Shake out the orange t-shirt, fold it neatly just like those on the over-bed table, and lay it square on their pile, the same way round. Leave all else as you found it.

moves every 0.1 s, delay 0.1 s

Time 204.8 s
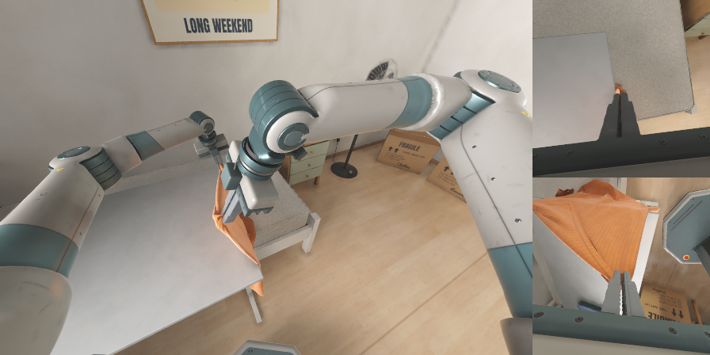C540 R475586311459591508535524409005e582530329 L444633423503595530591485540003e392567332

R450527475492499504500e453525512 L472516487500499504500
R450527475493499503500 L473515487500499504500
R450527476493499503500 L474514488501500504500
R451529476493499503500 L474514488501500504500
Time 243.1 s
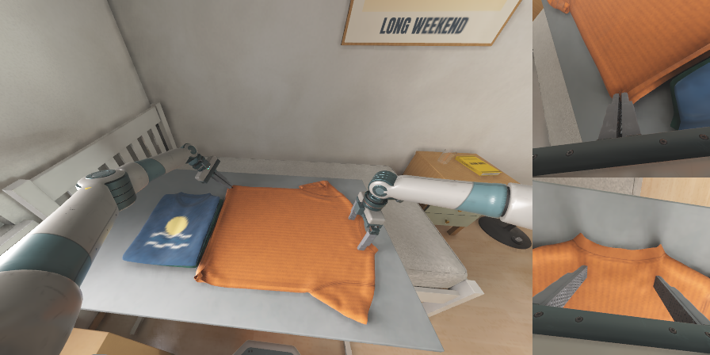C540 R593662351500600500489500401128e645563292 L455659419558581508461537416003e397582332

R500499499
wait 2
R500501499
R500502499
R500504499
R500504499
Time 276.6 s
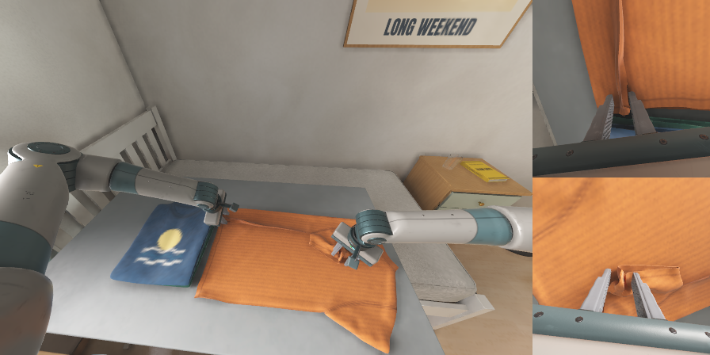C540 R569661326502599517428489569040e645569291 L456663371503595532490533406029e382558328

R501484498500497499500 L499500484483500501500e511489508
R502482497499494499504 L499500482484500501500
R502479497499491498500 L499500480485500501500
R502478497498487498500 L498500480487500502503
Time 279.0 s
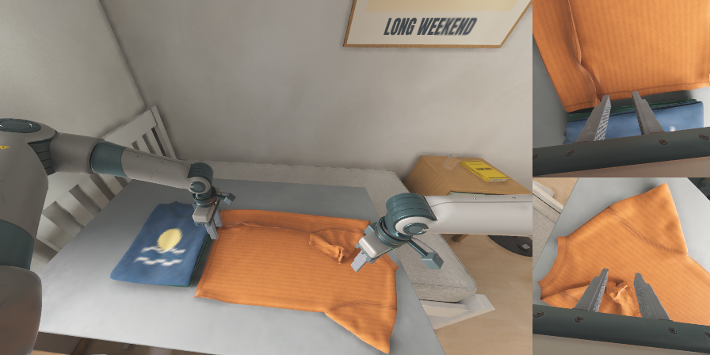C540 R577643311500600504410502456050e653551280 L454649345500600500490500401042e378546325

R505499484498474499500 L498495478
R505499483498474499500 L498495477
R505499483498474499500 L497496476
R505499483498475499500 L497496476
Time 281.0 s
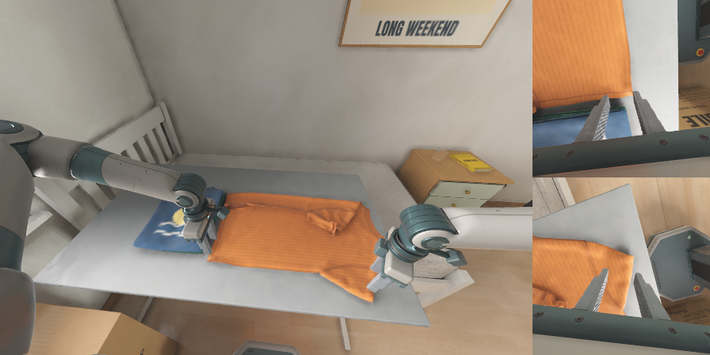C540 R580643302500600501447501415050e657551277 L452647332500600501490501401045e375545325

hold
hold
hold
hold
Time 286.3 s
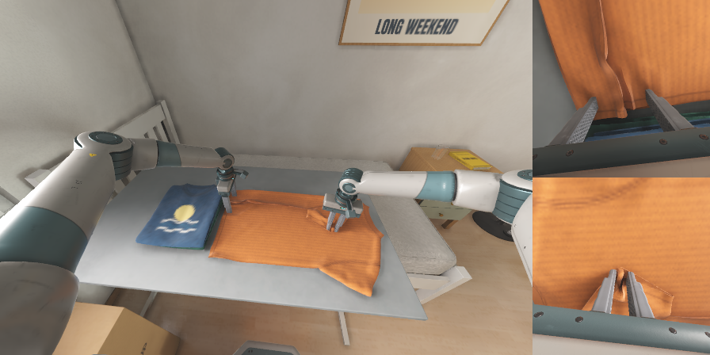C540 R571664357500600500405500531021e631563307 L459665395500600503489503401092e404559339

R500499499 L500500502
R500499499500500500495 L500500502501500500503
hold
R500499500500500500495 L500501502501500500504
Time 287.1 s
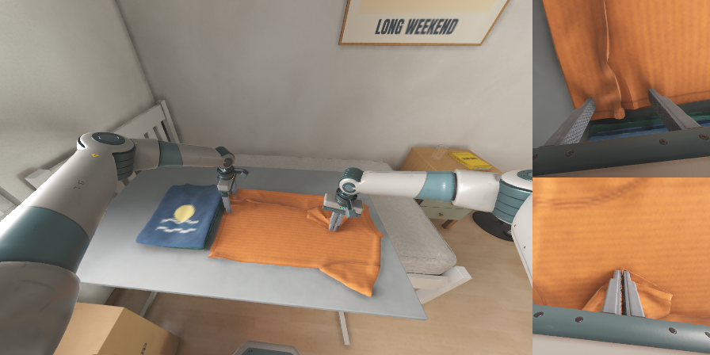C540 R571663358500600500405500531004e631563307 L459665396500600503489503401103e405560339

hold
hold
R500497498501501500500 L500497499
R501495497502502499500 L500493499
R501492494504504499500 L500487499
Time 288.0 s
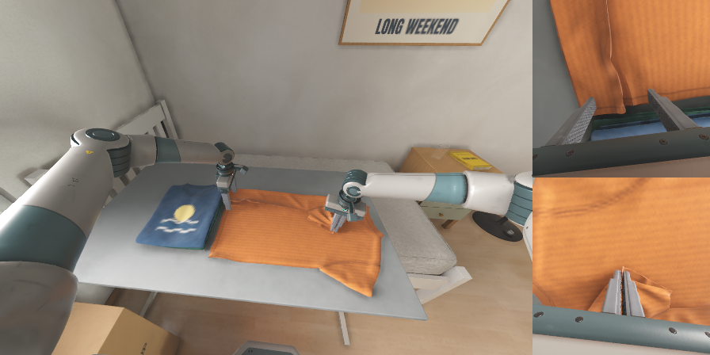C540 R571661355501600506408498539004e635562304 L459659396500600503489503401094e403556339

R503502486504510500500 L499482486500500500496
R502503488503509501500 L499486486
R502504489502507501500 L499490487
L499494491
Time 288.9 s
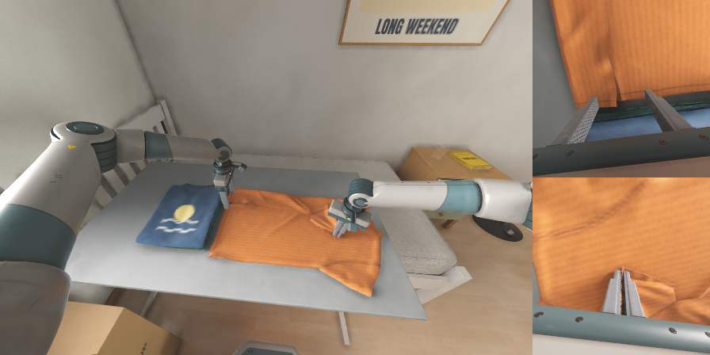C540 R573662350501600510413496549004e638563300 L459653391500600503489503401090e399552337

R500499501500500500515 L510497498500500500497
R500500502 L515496498
R500500502500500500509 L516496497500500500497
R500500502 L516496497
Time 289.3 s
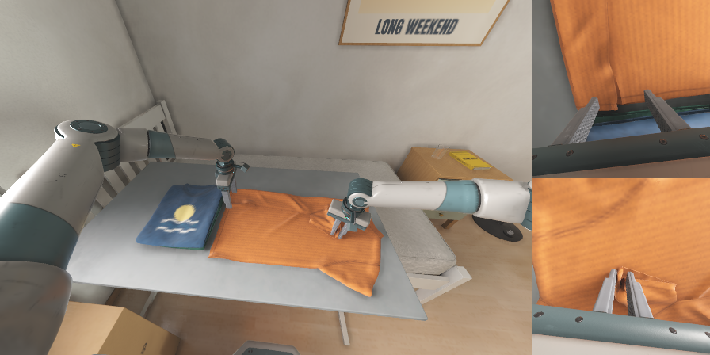C540 R573663351501600510413496549028e638563301 L463653391500600503489503401085e402552338

R500498502501500500504 L517496497500500500497
R500489502 L521496497
R501478501501500500506 L528496496500500500497
R503470503500499500500 L541495495e532500510
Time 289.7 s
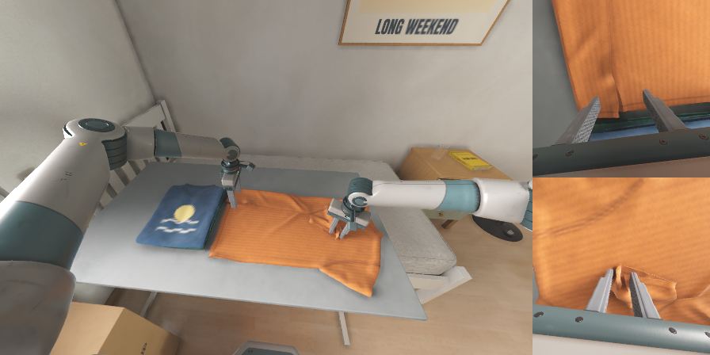C540 R573661351501599510413496549038e638562300 L469652390500600503489503401079e406551340

R506468505500496499504e503483498 L552496493e541501512
R511474508499490499500e502483499 L556496493e545501512
R514481511499483498500 L552498493e543501510
R516488513499479498500 L543499494
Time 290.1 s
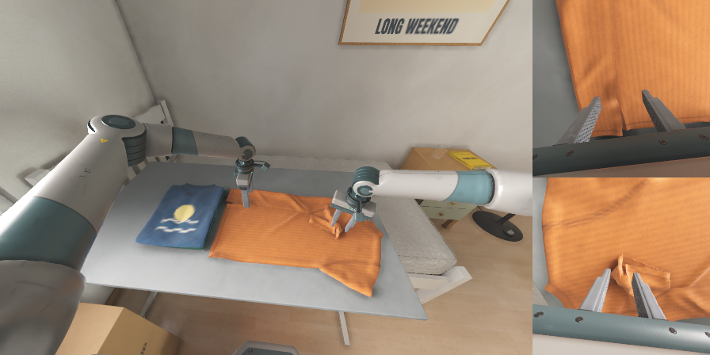C540 R575652354501599510409497542042e639556299 L485651388500600503489503401079e418551343

R516492514499476498503 L534499495500500500497
R515494513499476498500 L527499496
R514496513499475497500 L523499496
R514496513499475497500 L520499497501500499500
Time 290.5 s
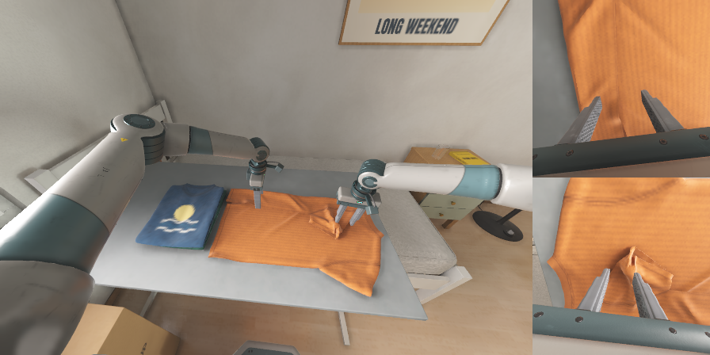C540 R581650359501600509401499514045e640554298 L496651387500600503489503401076e427551345

R514497512499475497503 L519499497
R514497512499475498500 L518499497
R513498512499476498500 L518499496
R513498512499476498500 L518498496
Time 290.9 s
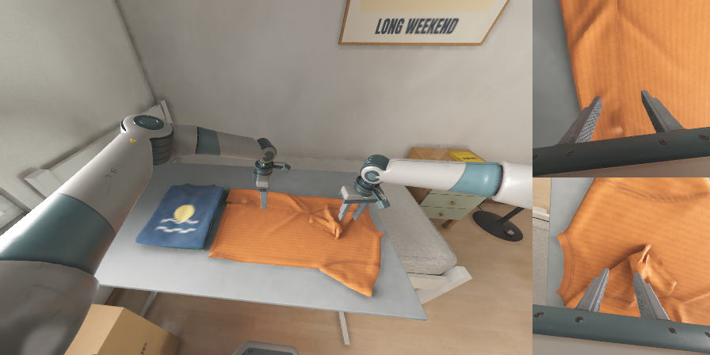C540 R585650362501600508400501490048e640554298 L501651386500600503490503401076e431552345

R513498513499475498500e496499504 L519498497
R513498513500475498500e496497504 L522499497
R513498513500475498504 L524499496e524503501
R513499513500475498500 L526500496e527504501
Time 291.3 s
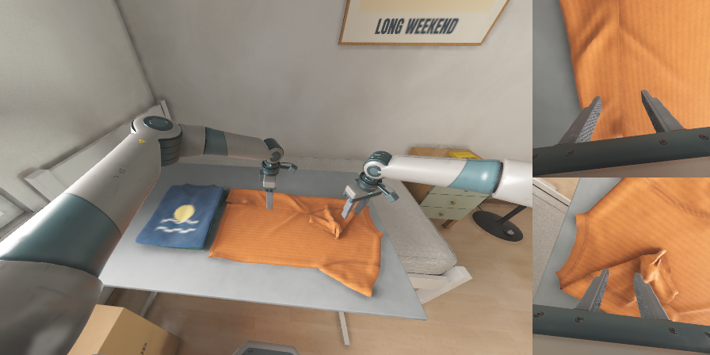C540 R589649366500600507407503464049e639553299 L508650385501600503490503401076e437553346

R512499512499475498504 L527499496e530503501
R512500512499475498500 L528500496
R512500512499476498500 L528500495
R512500513499476498500 L529500496
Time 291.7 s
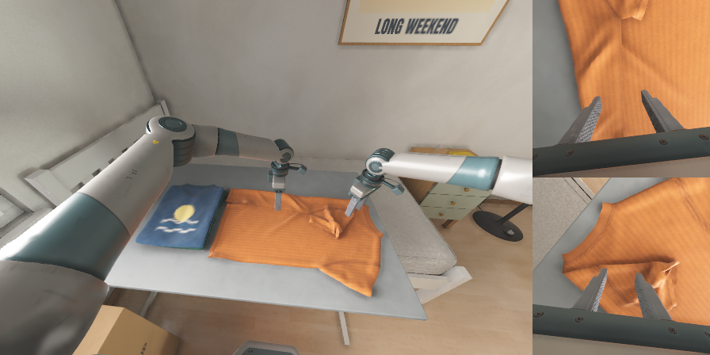C540 R593650370500600506420504440053e638553300 L516651384500600503490503401076e445553346

R512500513500476498503 L529500496
R511500513500475498500 L529501496
R511501513500475499500 L529501495
R511501513499475499500 L529501496
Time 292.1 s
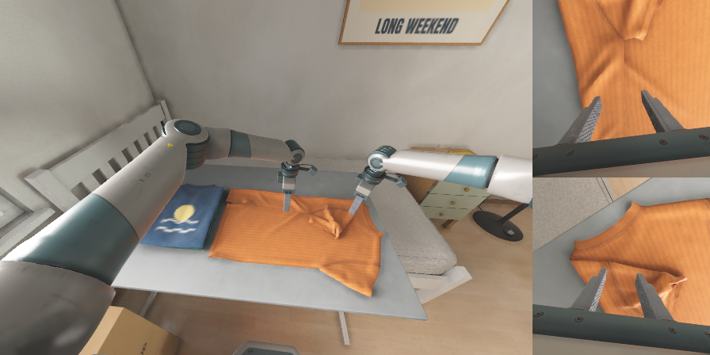C540 R597650375500600505438504421056e637554301 L526651383500600503490503401076e453555345

R511502512499475499503 L529501496e532506495
R510503512499475499500 L529502496
R510503512500475499500 L529502496
R509504512500475499500 L529502496
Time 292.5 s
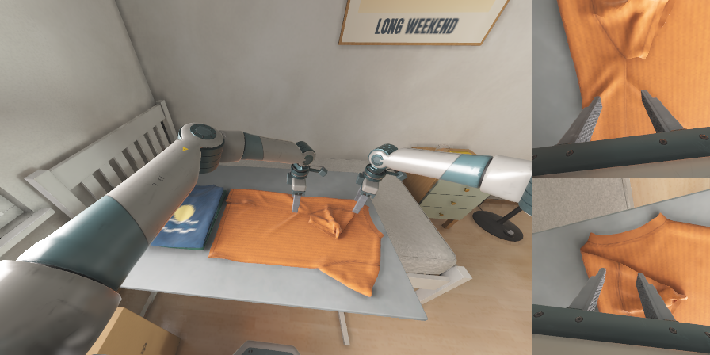C540 R601652379500600504462503408059e635557303 L535652382500600503490503401076e462557343

R509504512500476498500 L528502496
R508503510500479498500 L524501496
R506502508500484499500 L519501497
R504500505500490499500 L512500497
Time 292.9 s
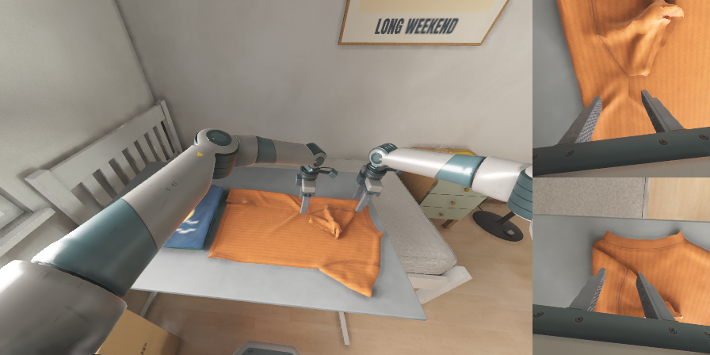C540 R603653382500600503485503401059e633558304 L543653381500600503490503401076e470560341

hold
hold
R499499499500499500500
hold
hold
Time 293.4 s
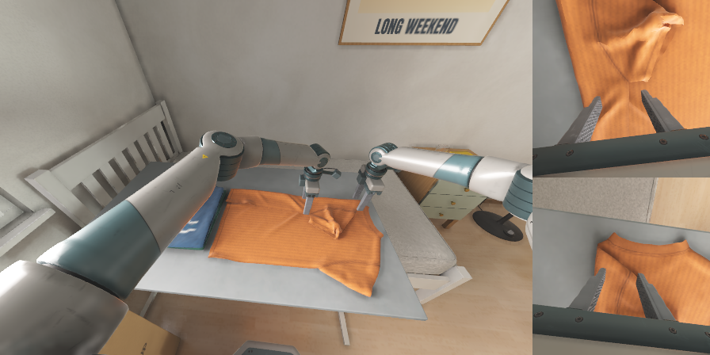C540 R604653383500600503490503401059e633559305 L545654381500600503490503401076e472560341

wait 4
R498498499 L498498499
hold
hold
hold
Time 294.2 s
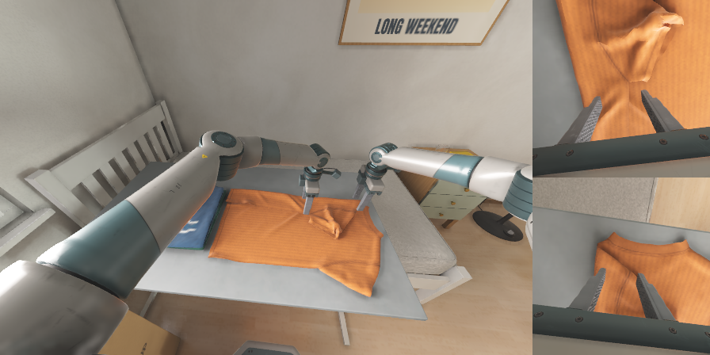C540 R604653383500600503490503401059e633559305 L545653381501600503490504401076e472560341

hold
R498500495500500500504 L499501500500500500497
R496503490500500500510e501498499 L499503501
R495508484e504500496 L499508501
R494513480e506504494 L499513502
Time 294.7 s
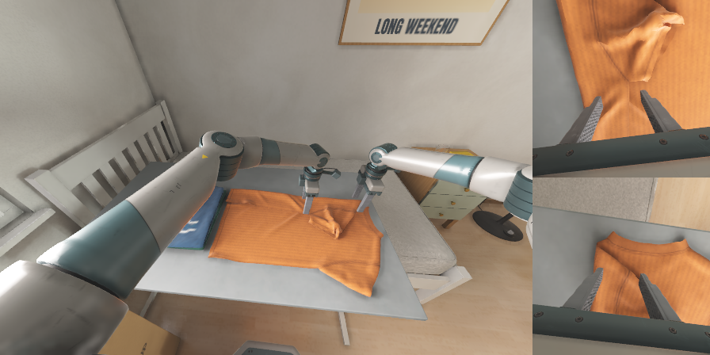C540 R603654382500600503490503401069e634558304 L545654381500600503490503401073e472561341

R495519483e503510497 L499519501
R496524487 L500524501
R497523493 L499523500500500500497
R498519497 L499520500
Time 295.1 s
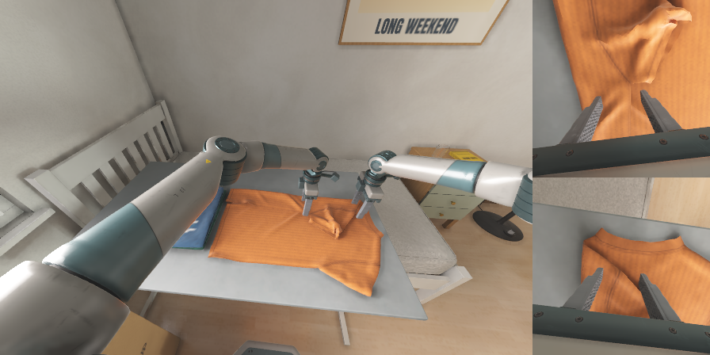C540 R602660377500600503490503401069e635561303 L545660382500600503490503401072e474566340

R499512498 L498512499
L499506498
hold
hold
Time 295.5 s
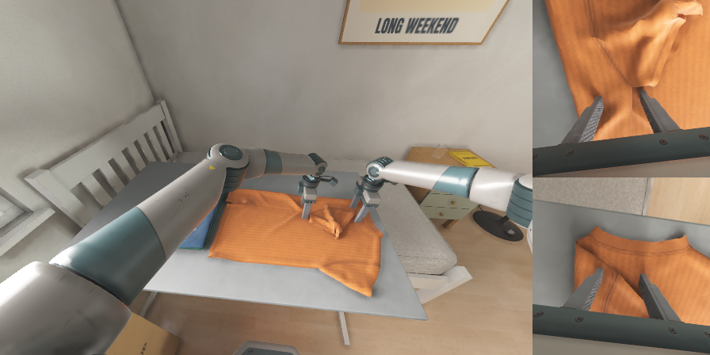C540 R602664377500600503490503401069e635562303 L545664382500600503490503401070e475568339

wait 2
R499500499
L499500499
R499501499
R499501499500500499506 L499500499500500500505
R499501500 L499499500
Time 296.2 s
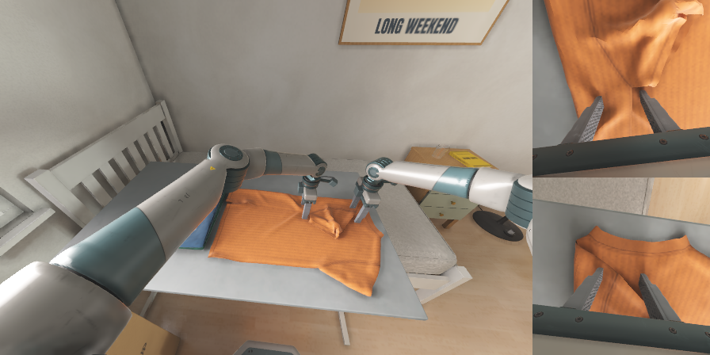C540 R602664377500600503490503401074e635563303 L545664382500600503490503401075e475569339

R499500501500500500506 L499500501500500500505
R499500502500500500500 L499500503
R500501503500500500505 L499500503500500500504
R500500503 L499499503
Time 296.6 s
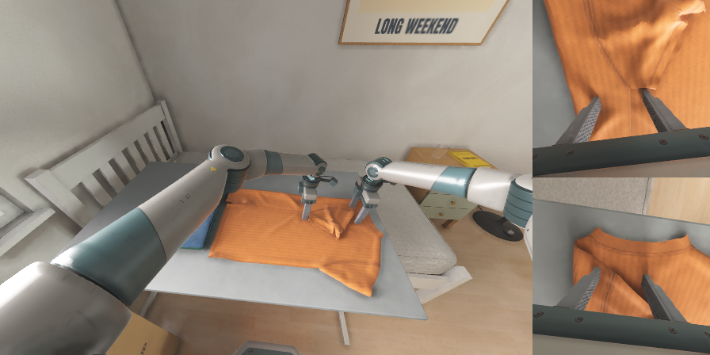C540 R602665378500600503490503401085e634563304 L545664383500600503489503401084e476569339

R500500503500500500505 L499500503500500500505
R500500503 L499500503
R500500503501500500505 L500500503501500500505
R500500504 L500500503
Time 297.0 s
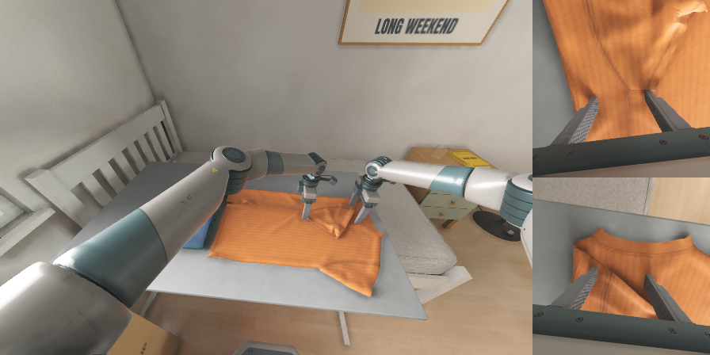C540 R602665379500600503490503401094e633563305 L545664385500600503489503401093e477570338

R500500503501500500505 L499500503501500499505
R499501504 L499500503
R499501503500500499505 L499500503500500500505
R499500504 L499500503
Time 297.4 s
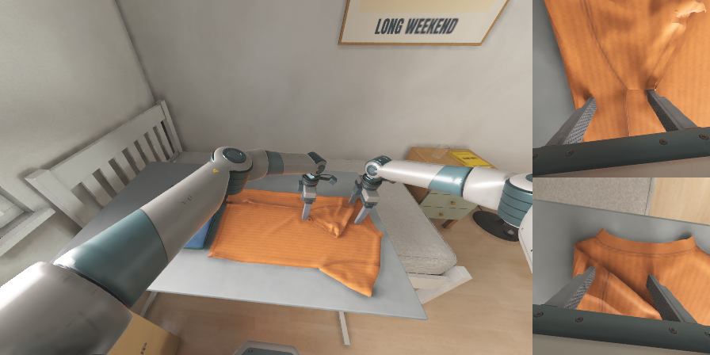C540 R602665380500600503490503401104e633564305 L545664386500600503489503401103e477570338

R500500503500500499505 L500500503500500500505
R500500503501500500500 L500500503
R500500503501500500504 L500500503501500499505
R500500503 L500500503
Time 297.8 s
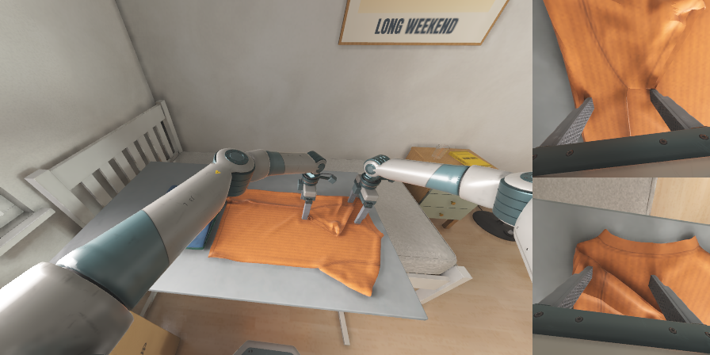C540 R602664381500600503490503401113e632564306 L545664387500600503489503401113e478571338

R500500503501500500505 L500500503501500500505
R500501503 L500500503
R500500503 L500500503
hold
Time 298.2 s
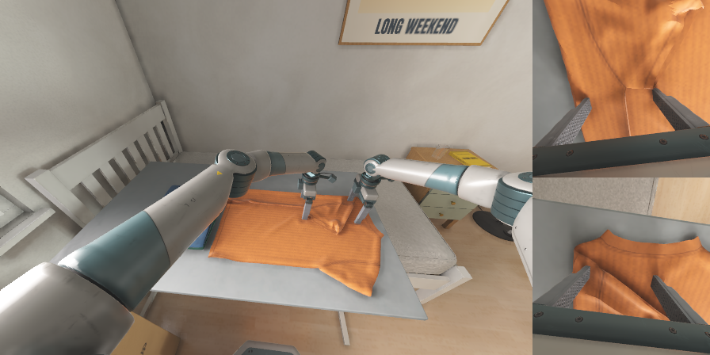C540 R602664382500600503490503401118e631564307 L546664388500600503489503401118e480571337

hold
hold
hold
R500490500 L498490499
R500480500501501499496 L497479499501500500495
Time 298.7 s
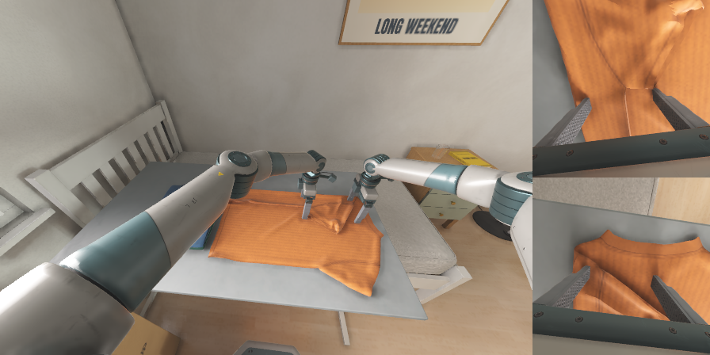C540 R602664383500600503490503401118e631564307 L546664388500600503489503401118e480571337

R498469498501505499500 L489466495
R494464495501509500493 L480460489500499499493
R490469491500515500500 L467464481500499499500e450467518
R487478489500519500493 L458473475500499499493e444470517
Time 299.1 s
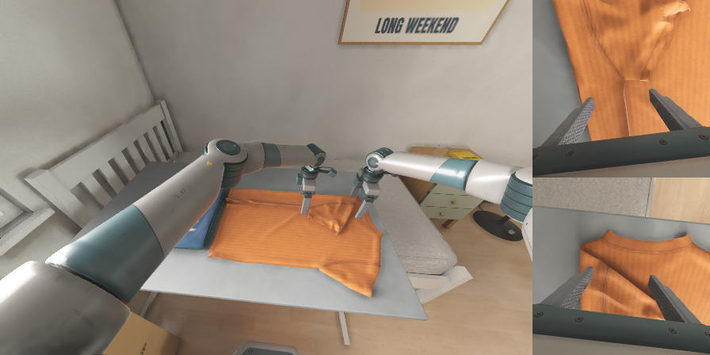C540 R601654381501600504480504402099e633559305 L539653385501600504490504401099e470562341

R485487488499522501500e500496501 L452483471e441474513
R485492487499523501492e500494500 L450489469499500500493e441480510
R485494487499524501500e499494502 L449492469e444483507
R485495486499524501494 L449493468499500500493
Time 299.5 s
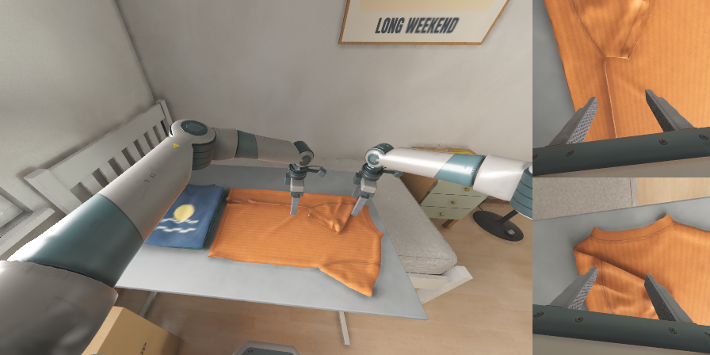C540 R597651378501600503456503410085e634556304 L525649376501600504490505401085e451554345

R484496487499524500500 L449495468
R484497487499524500493 L449496468499500500494
R484498487500524500500 L450497468
R485498487500524501494 L450498468499500500494e451491495
